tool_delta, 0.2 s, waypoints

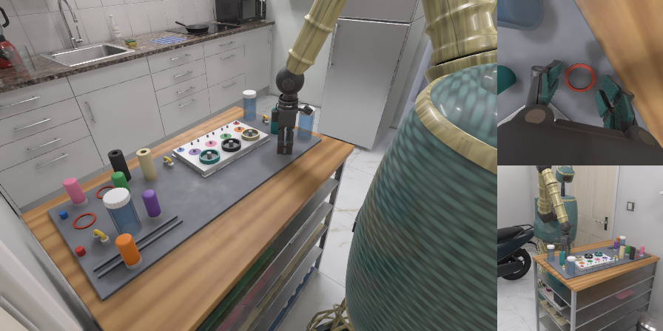R 120 509 810, -1 100 0, -11 0 -99, 70. Base. Camera 546, -1 60 80, 100 2 0

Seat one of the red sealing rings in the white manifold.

R500500509 B500500500
